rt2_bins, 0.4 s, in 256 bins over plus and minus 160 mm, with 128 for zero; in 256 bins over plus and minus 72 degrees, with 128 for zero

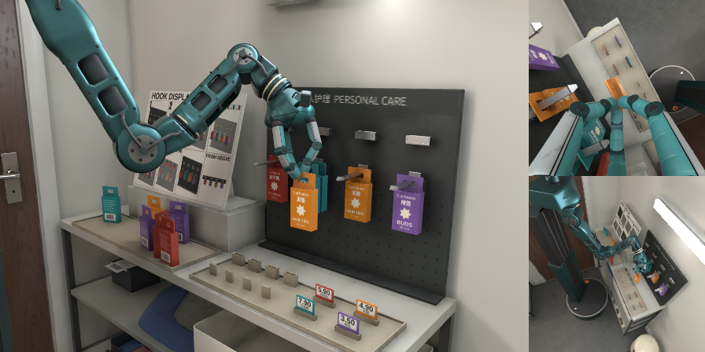R 521 -28 253, 10 -29 -95, -90 38 -22, 1, tips 0 -7 151, 9 5 152, -8 5 151. Base. Camera 265 -838 427, 22 95 -21, 97 -23 0

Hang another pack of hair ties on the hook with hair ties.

0 163 120 128 133 129 129 255 128 128 129 128 127 128 128 128 128 128 128 128
